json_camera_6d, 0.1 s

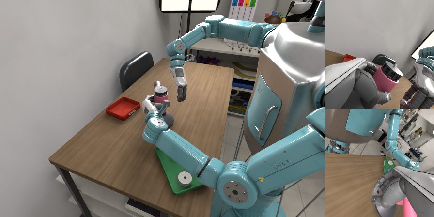R 83 -54 830, 0 80 60, 10 60 -79, 20, tips 14 28 124, 24 63 125, 6 63 125. L -8 -34 767, 53 -31 79, 84 32 -44, 52, tips 15 -14 124, 21 -81 125, 3 -81 125. Base. Camera 541, 0 -81 -59
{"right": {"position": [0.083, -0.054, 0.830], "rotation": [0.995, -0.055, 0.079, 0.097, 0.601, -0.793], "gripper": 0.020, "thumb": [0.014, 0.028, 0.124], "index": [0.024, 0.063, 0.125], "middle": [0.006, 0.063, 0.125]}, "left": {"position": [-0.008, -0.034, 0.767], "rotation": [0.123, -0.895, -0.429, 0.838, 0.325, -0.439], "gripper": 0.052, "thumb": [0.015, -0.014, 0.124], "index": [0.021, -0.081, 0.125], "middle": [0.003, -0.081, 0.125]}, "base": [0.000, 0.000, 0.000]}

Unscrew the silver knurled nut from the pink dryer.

{"right": {"position": [0.091, -0.026, 0.857], "rotation": [0.999, 0.039, -0.035, -0.052, 0.596, -0.801], "gripper": 0.006, "thumb": [0.015, 0.041, 0.121], "index": [0.023, 0.058, 0.124], "middle": [0.006, 0.057, 0.122]}, "left": {"position": [-0.008, -0.034, 0.767], "rotation": [0.121, -0.896, -0.427, 0.838, 0.323, -0.440], "gripper": 0.037, "thumb": [0.019, -0.050, 0.114], "index": [0.020, -0.057, 0.120], "middle": [0.004, -0.066, 0.121]}, "base": [0.000, 0.000, 0.000]}
